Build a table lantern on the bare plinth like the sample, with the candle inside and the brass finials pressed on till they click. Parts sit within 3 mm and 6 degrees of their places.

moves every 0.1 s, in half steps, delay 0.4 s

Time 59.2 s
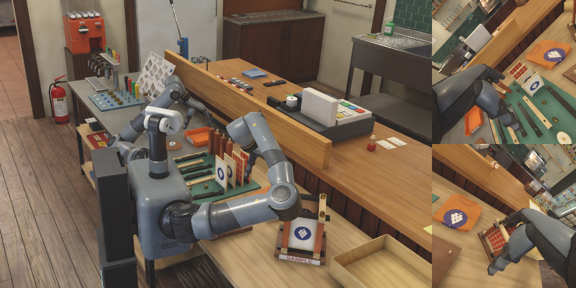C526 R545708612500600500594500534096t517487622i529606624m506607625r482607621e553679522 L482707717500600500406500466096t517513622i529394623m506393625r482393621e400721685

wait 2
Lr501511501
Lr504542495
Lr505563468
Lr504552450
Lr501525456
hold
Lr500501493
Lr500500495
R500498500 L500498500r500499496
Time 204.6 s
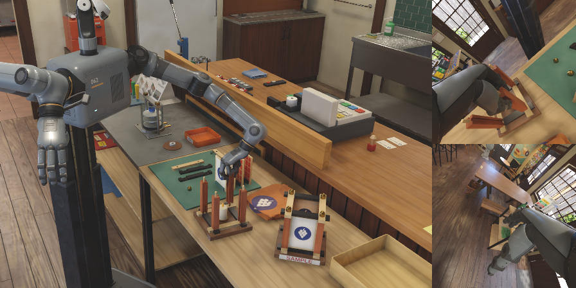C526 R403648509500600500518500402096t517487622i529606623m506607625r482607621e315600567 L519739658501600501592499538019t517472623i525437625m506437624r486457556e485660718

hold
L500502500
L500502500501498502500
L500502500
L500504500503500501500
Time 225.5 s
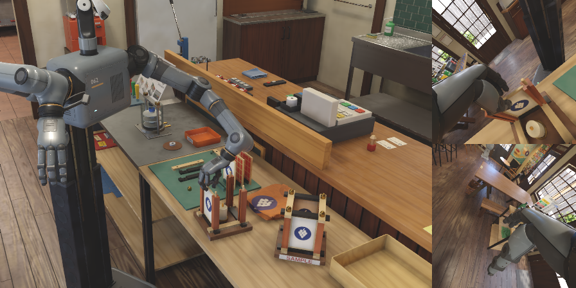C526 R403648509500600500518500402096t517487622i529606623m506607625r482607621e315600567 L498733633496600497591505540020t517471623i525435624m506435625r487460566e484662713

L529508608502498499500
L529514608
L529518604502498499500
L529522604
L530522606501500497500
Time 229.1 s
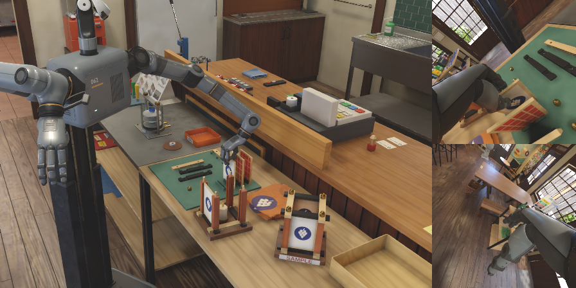C526 R403648509500600500518500402096t517487622i529606623m506607625r482607621e315600567 L520751710500600500590500544009t517466624i525440625m506442625r487460567e475658744

Lt501490497i500503499m500505498r500500499
Lt502481494i500505497m500508496r500500497
Lt503476491i499508496m500510495
Lt503478492i499509496r500500497
Li499510496m500511495r500500497
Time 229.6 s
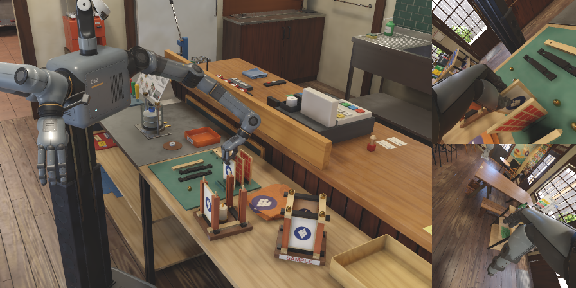C526 R403648509500600500518500402096t517487622i529606623m506607625r482607621e315600567 L520750710500600500590500544004t516466624i524446625m506446625r487460567e475658744

Lr500500497
Lr500500497
hold
Lm500511494r500499497
hold
L500498500
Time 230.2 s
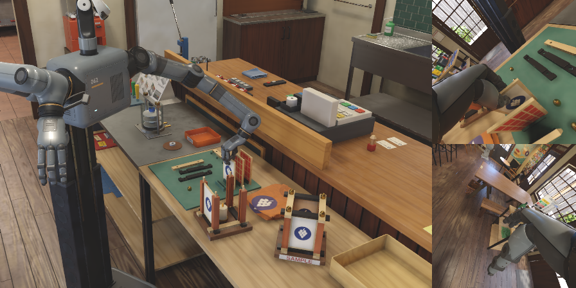C526 R403648509500600500518500402096t517487622i529606623m506607625r482607621e315600567 L520750710500600500590500544000t517463624i524445624m506447625r487460562e475658744

L500484500r500499498
L500466500
L502442499
L505420496
L516404488
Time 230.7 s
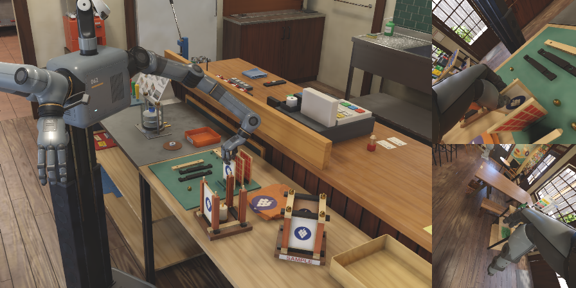C526 R403648509500600500518500402096t517487622i529606623m506607625r482607621e315600567 L520750710500600500590500544000t517463624i524445624m506447625r487459558e475658744

L528400480498502501500
L541406471
L551414464501502502500
L559420458501502502500
L561424452
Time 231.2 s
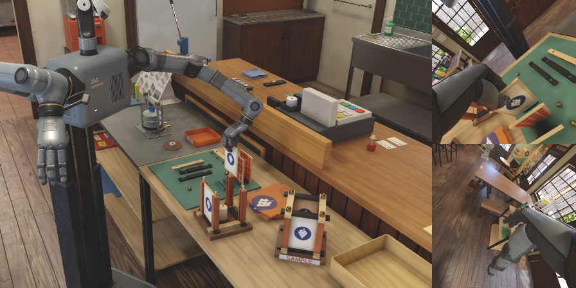C526 R402647509500600500518500402096t517487622i529606623m506607625r482607621e315600567 L522730709501600500590499544000t517463624i524445624m506447625r487458556e475649749

L559424451500502500500
L552422448500504500500
L544420445500504500500
L537418444
L526424449500502500500
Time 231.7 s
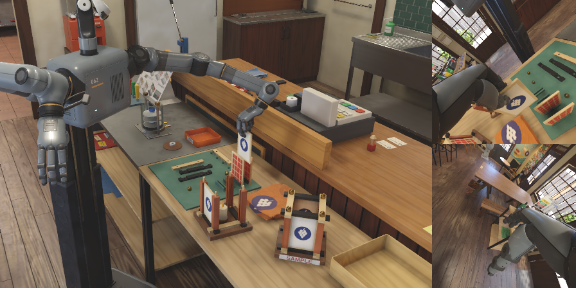C526 R403648509500600500518500402096t517487622i529606623m506607625r482607621e315600567 L537707698500600499591500542000t517463624i524445624m506447625r487458556e483644739

L517432452500504500500
L510434453
L504428449500502500500
L498422445500502500500
Re502500499 L487418442500504500500e499436476
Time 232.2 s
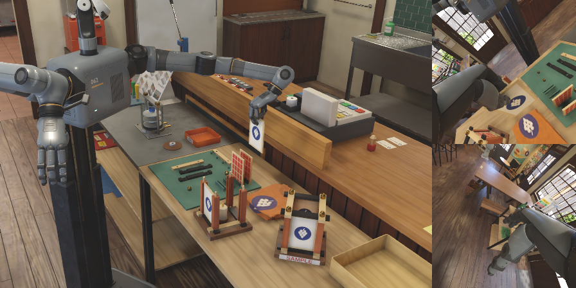C526 R403648509500600500518500402096t517487622i529606623m506607625r482607621e315600567 L547686683499600499592501539000t517463624i524445624m506447625r487458556e491637718

L477418440e496436487
L467420441498502501500e495446498
L460422442498504501500e493454499
L455424444
L449440445499502503500
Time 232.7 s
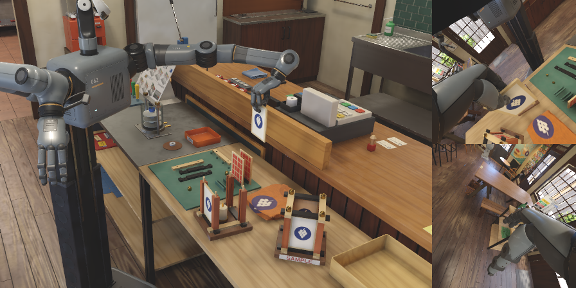C526 R403648509500600500518500402096t517487622i529606623m506607625r482607621e315600567 L546665668499600499593501536000t517463624i524445624m506447625r487458556e492623707

L446486444499502503500
L449536447498502501500
L465576464498502501500
L480600481
L489608492
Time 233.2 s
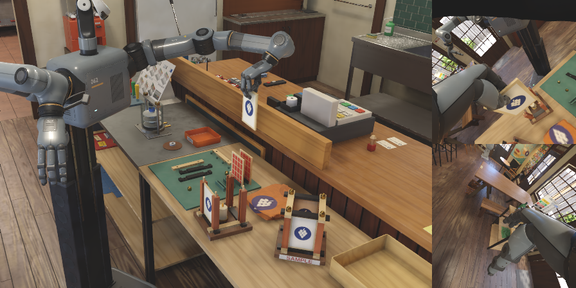C526 R403647509500600500518500402096t517487622i529606623m506607625r482607621e315600567 L533646652499600499594502534000t517463624i524445624m506447625r487458556e490610707

L493608495
L496608495
L496608495e504538494
L496600497e504542494
L497586499
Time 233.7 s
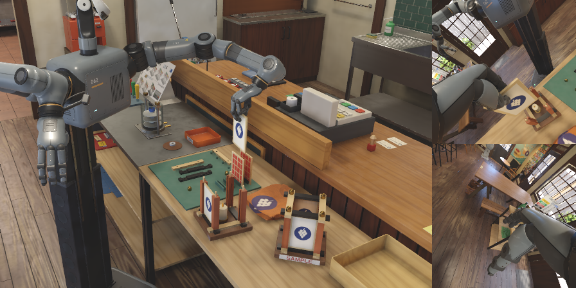C526 R403648509500600500518500402096t517487622i529606623m506607625r482607621e315600567 L526669645498600498594502533000t517463624i524445624m506447625r487458556e491616711

L500564500
L501540502
L501518502
hold
hold
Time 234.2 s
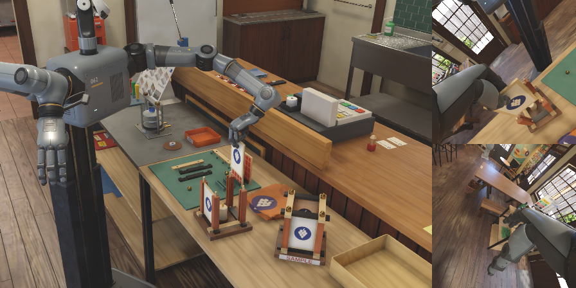C526 R403647509500600500518500402096t517487622i529606623m506607625r482607621e315599567 L525694644498600498594503533000t517463624i524445624m506447625r487458556e492628709

hold
hold
hold
hold
L501500497501502502500
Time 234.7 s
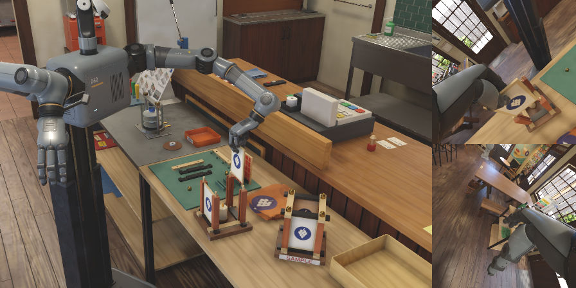C526 R403648509500600500518500402096t517487622i529606623m506607625r482607621e315599567 L525700644498600498594502533000t517463624i524445624m506447625r487458556e492631709

L502504495504504503500
L501512493506504504500t502479492m500510496r500499500
L502518495505504502500
L501522497503502501500
L500520500
L501512502
hold
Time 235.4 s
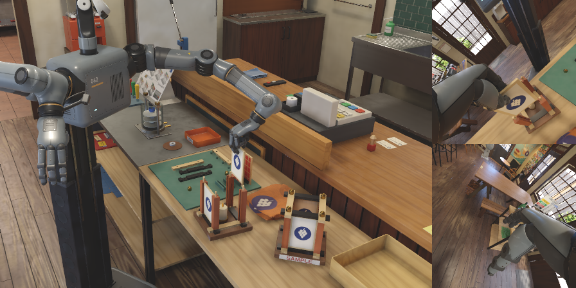C526 R403647509500600500518500402096t517487622i529606623m506607625r482607621e315599567 L525700643497600500595503531000t517463624i524445624m506447625r487458556e492632705

hold
L497500499
hold
hold
hold
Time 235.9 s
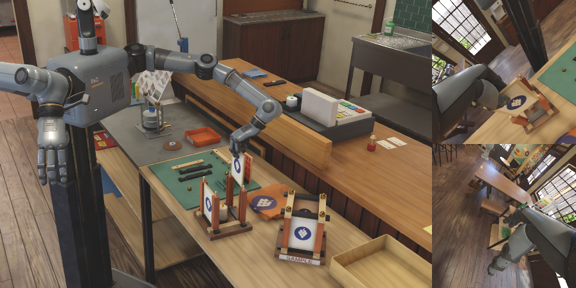C526 R403647509500600500518500402096t517487622i529606623m506607625r482607621e315599567 L526705643496600501595503530000t516463624i524445624m506447626r486457556e492635702

L501500502498500501500m500511494
L501498502496498502500
L501498502495498503500
hold
L501500502498500501500
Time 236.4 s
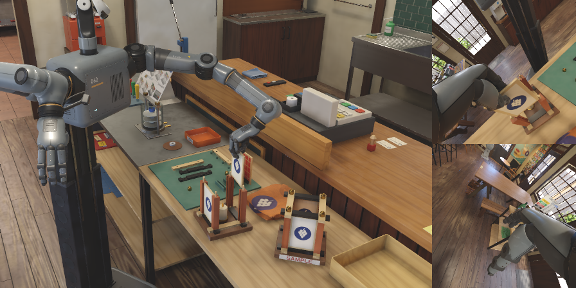C526 R403648509500600500518500402096t517487622i529606623m506607625r482607621e315599567 L525705643496600501595503530000t516463624i524445624m506447626r486457556e492635702

hold
hold
hold
hold
L500504500
